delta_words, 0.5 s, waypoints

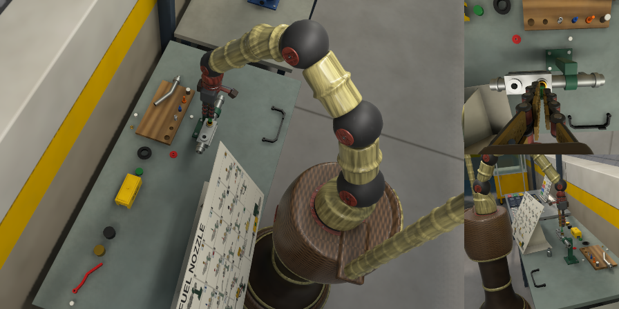R 36 1287 832, 0 100 0, 31 0 95, 4. Base. Camera 1556, 8 89 45, 100 -9 0

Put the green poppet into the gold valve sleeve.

R left 1 down 16 near 1 tipaway 1 ccw 1 close 4 B500500500
